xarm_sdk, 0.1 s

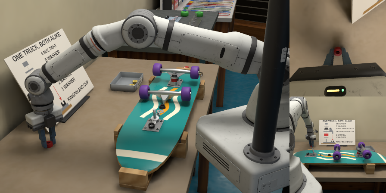R 435 612 838, 0 1 -100, 34 -94 -1, 23. Base. Camera -651 718 1489, 83 -36 -43, -41 -91 -3
arm.set_servo_cartesian([435.3, 612.1, 837.9, -179.6, -0.1, 20.0])
arm.set_gripper_position(176)
base.move(0.0, 0.0, 0.0)

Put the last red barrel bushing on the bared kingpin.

arm.set_servo_cartesian([431.0, 601.8, 868.6, -179.6, -0.1, 20.0])
arm.set_gripper_position(116)
base.move(-0.1, 0.0, 0.0)
